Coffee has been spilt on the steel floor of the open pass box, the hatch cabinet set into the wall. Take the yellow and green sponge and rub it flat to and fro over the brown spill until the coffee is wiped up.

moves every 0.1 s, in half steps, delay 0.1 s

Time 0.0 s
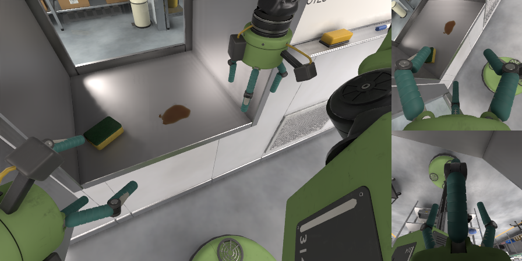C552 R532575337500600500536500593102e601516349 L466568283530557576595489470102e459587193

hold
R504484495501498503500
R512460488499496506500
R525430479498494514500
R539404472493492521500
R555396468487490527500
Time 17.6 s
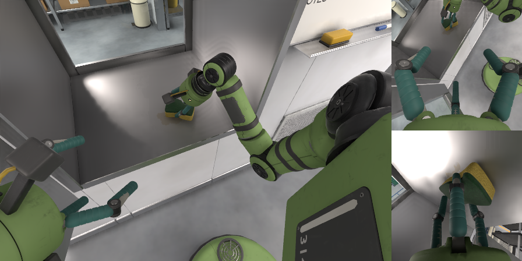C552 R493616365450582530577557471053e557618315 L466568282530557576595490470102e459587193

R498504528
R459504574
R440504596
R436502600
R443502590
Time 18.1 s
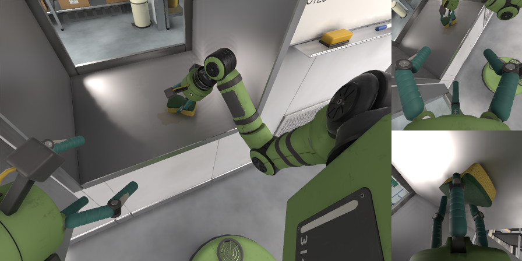C552 R486616378451582529577556470054e551614324 L466568283530557576595490470102e459587193

R462500562
R480502533502502501500
hold
hold
hold
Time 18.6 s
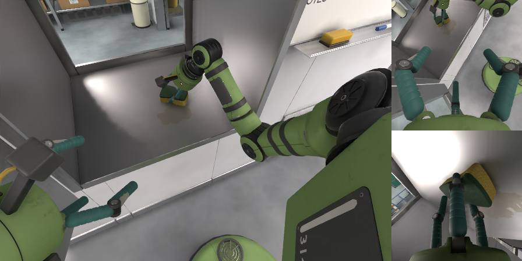C552 R481616386451582530577557470054e547611328 L466568282530557576595490470102e459587193

hold
R480480482500488500500
R458460463502478501500
R434450443502464501500
R424456432504458502500
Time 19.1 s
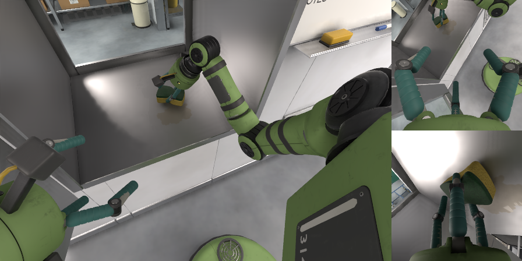C552 R475611381448582525579557478053e544610330 L466568283530557576595490470102e459587193

R416466425504452502500
R413476422504452502500
R411484421503450503500
R411490421501452503500
R412494419501450503500
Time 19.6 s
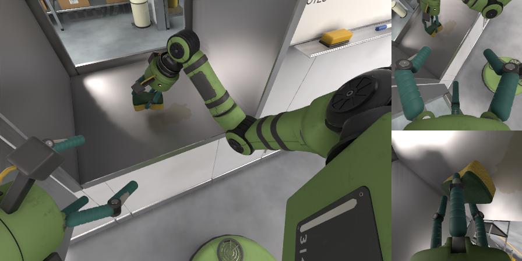C552 R458606366442581508581558507053e534606331 L466568283530557576595490470102e459587193

R414498420504452502500
R415504421504452502500
R417508422504452502500
R418514425503450503500
R423520429503452503500
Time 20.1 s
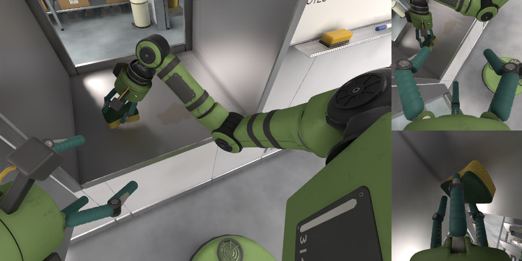C552 R440607349442580489573558536053e524601329 L466568283530557576595490471102e459587193

R434528438503456503500
R448534450502464501500
R465536466502474501500
R479530479
R491520491
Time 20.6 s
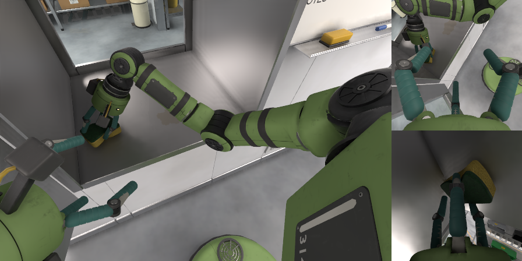C552 R429614339445580476562558554053e518598328 L466568283530557576595490470102e459587193

hold
R502504501500500500500
hold
hold
hold
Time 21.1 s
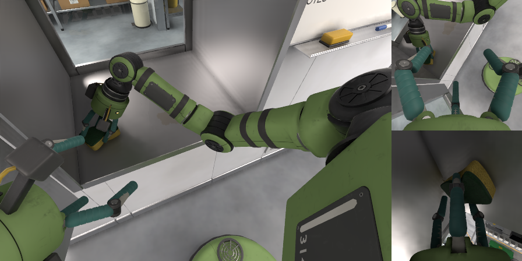C552 R429615339445580476561558554053e518599327 L466568283530557576595490470102e459587193

R500502500
hold
hold
R500502500
hold
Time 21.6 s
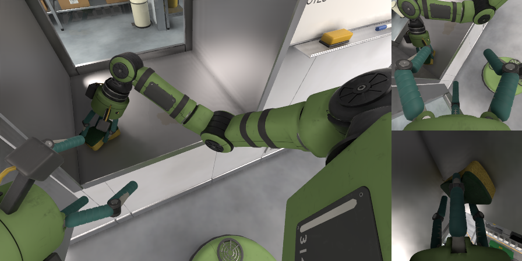C552 R429615339445580476561558554053e518599327 L466568283530557576595490470102e459587193

hold
R500502500500500500540
R500502500500500500540
R500502500500500500540
R500500500500500500527
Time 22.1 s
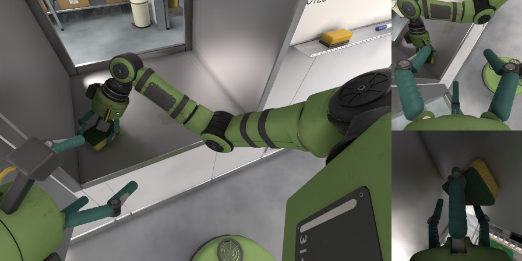C552 R429616339445580476561558554101e518599327 L466568283530557576595490470102e459587193

hold
hold
R508488502
R522468506
R546444501499500502500
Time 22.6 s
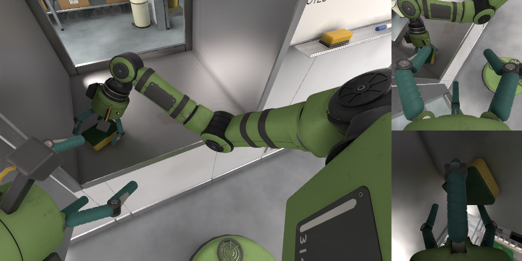C552 R430614339445580476561558554102e519599328 L466568283530557576595489470102e459587193

R567424489498500504500
R582420465495500511500e552522517
R584426438489498524500e570542502
R580444418486498531500
R569460409485498533500
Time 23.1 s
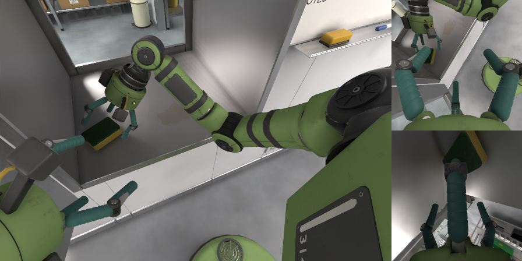C552 R446598330435571472552568551102e529605329 L466568283530557576595489470102e459587193

R551472424487500527500
R529484452
hold
R503500495497498503500
hold
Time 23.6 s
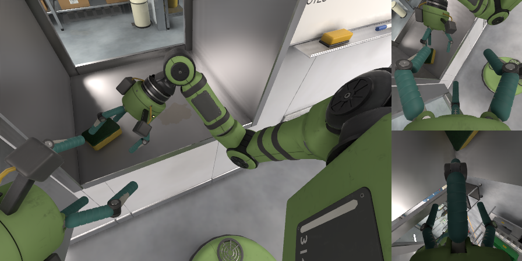C552 R452596322428563469546575548102e537611322 L466568283530557576595490470102e459587193

hold
hold
hold
hold
R500500500
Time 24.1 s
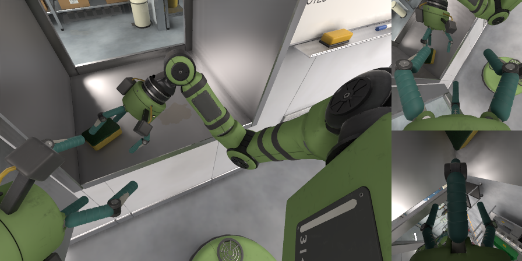C552 R452596322428562468545576547102e537611322 L466568283530557576595490470102e459587193

hold
hold
hold
hold
hold
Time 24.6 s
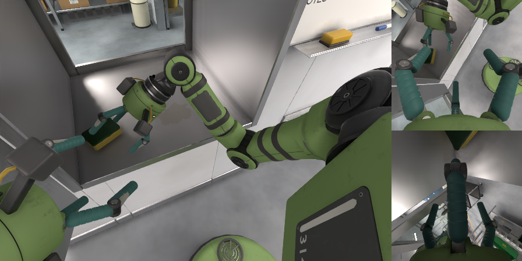C552 R452596322429562468545576547102e537611322 L466568283530557576595490470102e459587193

hold
hold
hold
hold
hold
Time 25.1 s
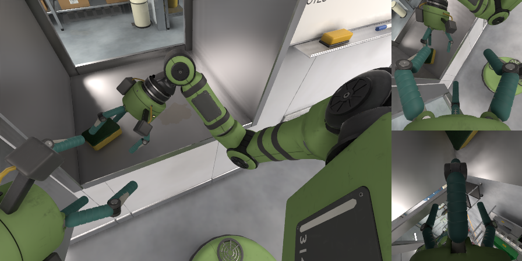C552 R452596322428562468545576547102e537611322 L466568283530557576595490470102e459587193

hold
hold
hold
hold
hold
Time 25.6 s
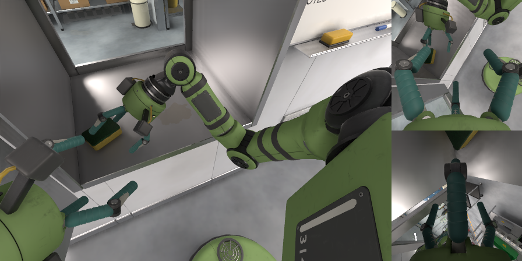C552 R452596322428562468545576547102e537611322 L466568283530557576595490470102e459587193

done
